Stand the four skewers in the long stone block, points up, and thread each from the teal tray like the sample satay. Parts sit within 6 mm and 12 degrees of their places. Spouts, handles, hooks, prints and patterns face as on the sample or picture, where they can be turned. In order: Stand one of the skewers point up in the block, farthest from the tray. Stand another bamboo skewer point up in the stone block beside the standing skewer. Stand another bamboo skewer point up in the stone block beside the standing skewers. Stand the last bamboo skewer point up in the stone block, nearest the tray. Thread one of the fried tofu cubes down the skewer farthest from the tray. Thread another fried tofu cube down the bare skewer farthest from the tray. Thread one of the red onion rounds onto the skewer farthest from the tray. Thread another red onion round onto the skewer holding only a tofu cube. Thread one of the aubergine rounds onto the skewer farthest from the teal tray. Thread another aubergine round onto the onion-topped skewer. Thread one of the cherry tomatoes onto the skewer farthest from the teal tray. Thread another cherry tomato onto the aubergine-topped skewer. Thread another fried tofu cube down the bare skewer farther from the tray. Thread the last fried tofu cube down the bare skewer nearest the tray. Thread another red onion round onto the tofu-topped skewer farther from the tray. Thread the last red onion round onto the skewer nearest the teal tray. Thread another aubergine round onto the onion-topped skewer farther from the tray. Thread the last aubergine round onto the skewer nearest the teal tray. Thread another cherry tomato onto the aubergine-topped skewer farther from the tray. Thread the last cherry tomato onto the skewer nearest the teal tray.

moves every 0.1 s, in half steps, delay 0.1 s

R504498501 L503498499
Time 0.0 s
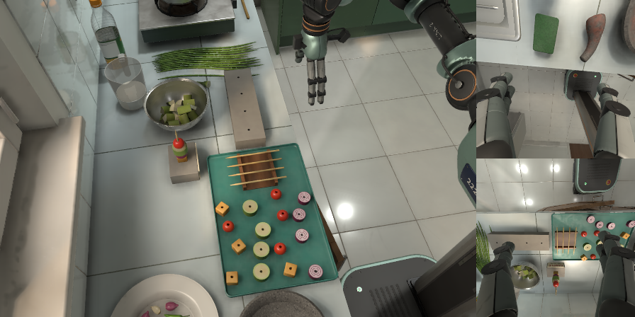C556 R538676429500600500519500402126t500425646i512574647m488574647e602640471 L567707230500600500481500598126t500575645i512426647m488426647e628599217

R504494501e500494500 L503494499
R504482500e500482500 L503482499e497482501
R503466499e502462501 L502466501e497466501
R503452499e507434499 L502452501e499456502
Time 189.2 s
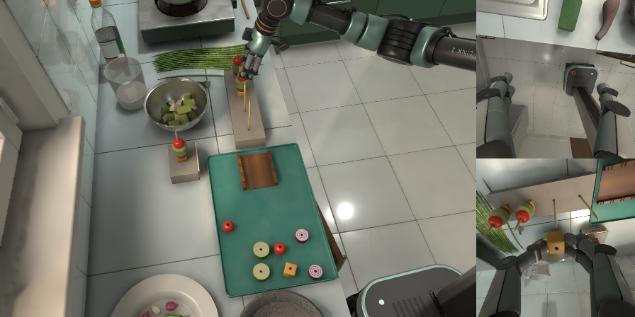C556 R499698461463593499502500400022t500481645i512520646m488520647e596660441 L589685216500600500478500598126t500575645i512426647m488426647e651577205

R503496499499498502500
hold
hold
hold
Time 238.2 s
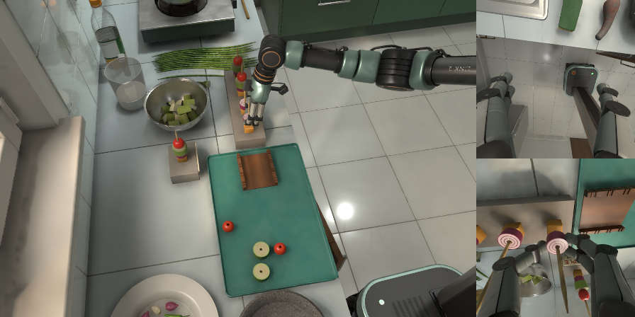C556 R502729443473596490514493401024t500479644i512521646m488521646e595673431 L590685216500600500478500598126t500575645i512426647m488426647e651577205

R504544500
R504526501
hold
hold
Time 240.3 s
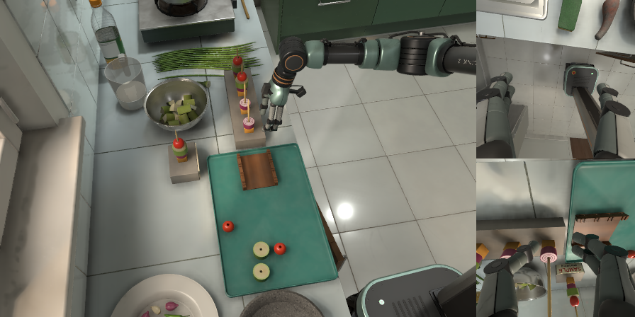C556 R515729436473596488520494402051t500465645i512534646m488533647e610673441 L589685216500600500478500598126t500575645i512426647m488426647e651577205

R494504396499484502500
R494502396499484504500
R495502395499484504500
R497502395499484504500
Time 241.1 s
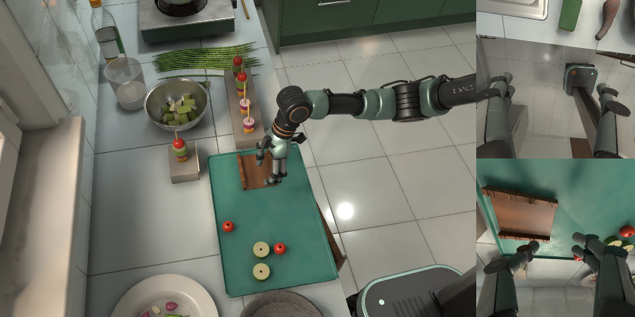C556 R512731393473594481542494409051t500466645i512534646m488533647e605690419 L589685216500600500478500598126t500575645i512426647m488426647e651577205

R497502395499484504500
R496502397499484504500
R495504399499484502500
R494504396499484502500
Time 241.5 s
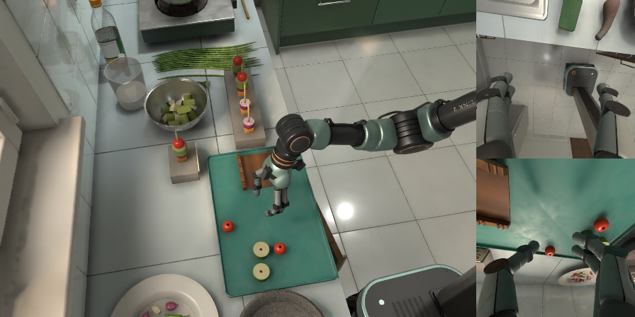C556 R510732370473593477553494415051t500466645i512534646m488533647e602697401 L589685216500600500478500598126t500575645i512426647m488426647e651577205

R495510399499484504500
R496518408499486504500
R497528436497490501500
R499532465497494501500
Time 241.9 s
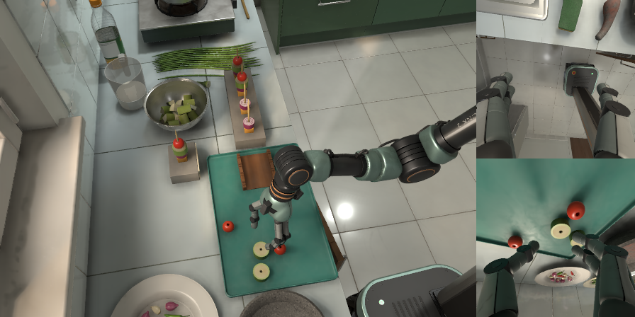C556 R509737347475593473563494422051t500466645i512534646m488533647e600699380 L589685216500600500478500598126t500575645i512426647m488426647e651577205

R502522490
hold
hold
hold
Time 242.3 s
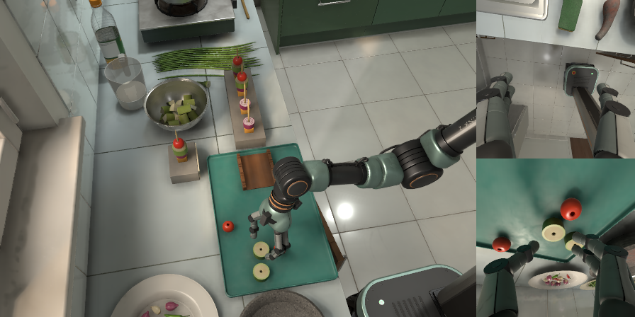C556 R509740346474593472563494423051t500466645i512534646m488533647e601699378 L589685216500600500478500598126t500575645i512426647m488426647e651577205

hold
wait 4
R501516503
R499532502502500501500
R500538500
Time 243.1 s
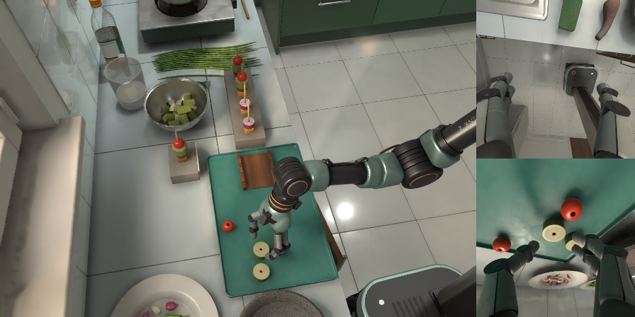C556 R509741346474593472563494423051t500466645i512534646m488533647e601699378 L589685216500600500478500598126t500575645i512426647m488426647e651577205

R497532497
R498520499
hold
hold
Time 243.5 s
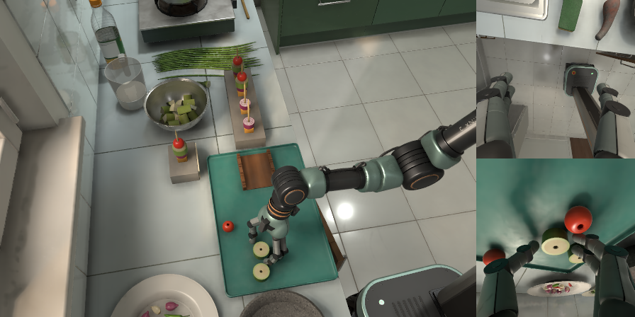C556 R508748346474593473563495423051t500466645i512534646m488533647e601699378 L589685216500600500478500598126t500575645i512426647m488426647e651577205

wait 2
Rt500505500i500495500m500494499
hold
Rt500505500m500495500
Rt500505500i500496500m500495500
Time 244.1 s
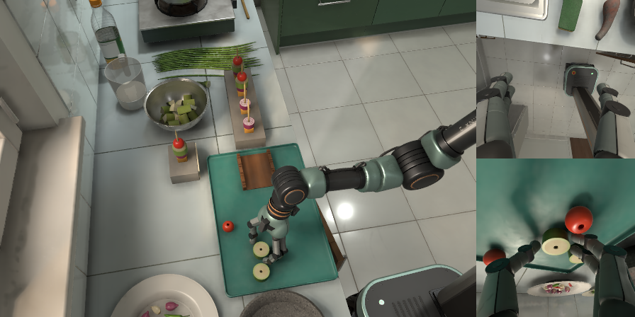C556 R508748346474593473563495423044t500469645i512531646m488530646e601699378 L589685216500600500478500598126t500575645i512426647m488426647e651577205

Rt500505500i500496500m500496500
R501494503t500502500i500496500m500495500
R501474503i500501500m500499500
R501450509498502499500t500504499i500498500m500498500
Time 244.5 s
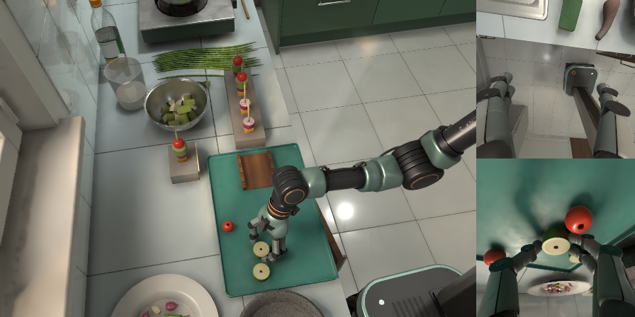C556 R508747346474593473563495423038t500471646i512527647m488526647e601699378 L589685216500600500478500598126t500575645i512426647m488426647e651577205

R499436534498506499500t500508498i500496499m500496499
R499436562500510500500t500510497i500493498m500493498
R497442583500512500500
R495448599500514500500t500509498m500492498
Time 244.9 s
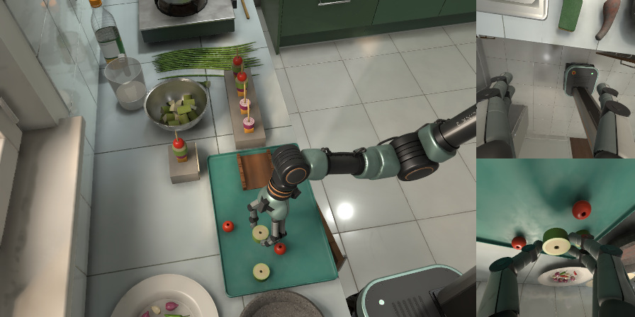C556 R507733358472593475558495419036t500473645i512527646m488526647e599698388 L589685216500600500478500598126t500575645i512426647m488426647e651577205

R494454601500516500500i500494499
R495454604500518500500
R494454601500516500500
R495454604500516500500
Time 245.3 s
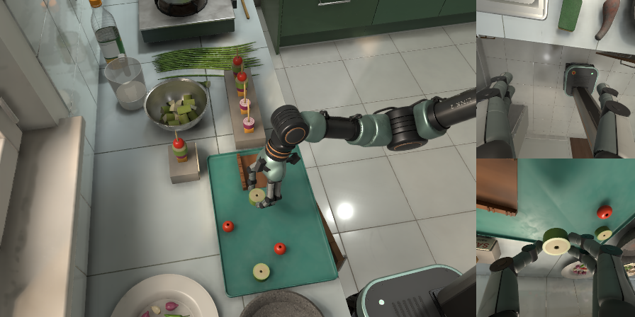C556 R506724377470593478548495413036t500473645i512527646m488526647e598694402 L589685216500600500478500598126t500575645i512426647m488426647e651577205

R494454601500516500500
R495454599500516500500
R496452602500516500500
R496452602500516500500
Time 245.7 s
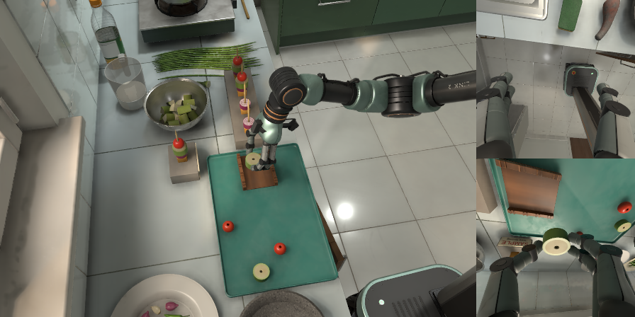C556 R504715399468593481538495408036t500473645i512527646m488526647e598686420 L589685216500600500478500598126t500575645i512426647m488426647e651577205

R494454601500518500500
R495454599500516500500
R496454602500516500500
R496456602502516501500
